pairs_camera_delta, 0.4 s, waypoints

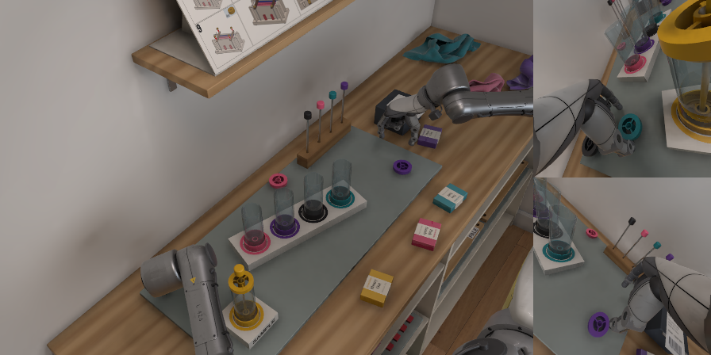R 365 -111 1453, 6 72 69, -87 -30 39, 45, tips 12 9 134, 16 93 136, 7 47 80, -11 43 71. L -153 262 1229, 7 72 69, -17 69 -70, 45, tips 12 -9 134, 16 -92 136, 7 -47 80, -11 -43 71. Base. Camera 1084, -6 -72 -69

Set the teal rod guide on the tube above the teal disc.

R: position x=+0 y=+0 z=+0 grip=-1 thumb thumb_x=+0 thumb_y=+0 thumb_z=+0 index index_x=+0 index_y=+0 index_z=+0 middle middle_x=+0 middle_y=+0 middle_z=+0 ring ring_x=+0 ring_y=+0 ring_z=-1 | L: position x=+0 y=+8 z=+6 rotation rx=+0.0 ry=-0.9 rz=-0.1 grip=-5 thumb thumb_x=+0 thumb_y=-4 thumb_z=+0 index index_x=+0 index_y=+4 index_z=+0 middle middle_x=+0 middle_y=+0 middle_z=+0 ring ring_x=+0 ring_y=+0 ring_z=-1 | base forward=+0 left=+0 turn_left=+0.0
